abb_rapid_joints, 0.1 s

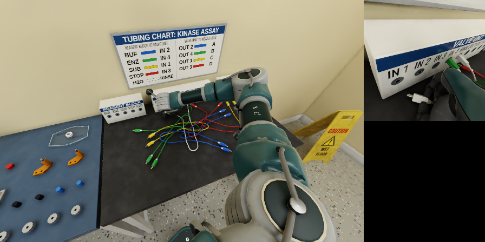R joints 91 59 -114 95 -132 69 -48, 598 -361 -5, 28 14 -95, 28 -96 -6, 1, tips 19 36 106, 19 59 106, 6 45 63, -10 42 56, -22 42 51. Torso joints 665. Base. Head -41 46. Camera 114 -57 537, 53 -45 -72, -65 -76 0
MoveAbsJ [91.2,59.2,-114.5,95.5,-132.3,69.5,-47.6], vmax, fine, tool0;
g_MoveTo 1.0;
Set_thumb [18.6,35.6,105.9];
Set_index [18.5,58.6,106.0];
Set_middle [6.4,44.6,63.0];
Set_ring [-10.3,41.7,56.5];
Set_little [-21.7,41.6,51.4];
Set_torso [664.5];
Set_base [0.0,0.0,0.0];
Set_head [-40.5,46.1];

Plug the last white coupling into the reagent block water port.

MoveAbsJ [92.3,59.7,-114.0,96.4,-131.5,70.6,-48.4], vmax, fine, tool0;
g_MoveTo 0.0;
Set_thumb [20.2,53.4,94.4];
Set_index [21.9,42.4,97.1];
Set_middle [6.3,44.6,62.9];
Set_ring [-10.2,43.7,55.5];
Set_little [-21.2,41.1,51.9];
Set_base [-0.1,0.0,0.0];
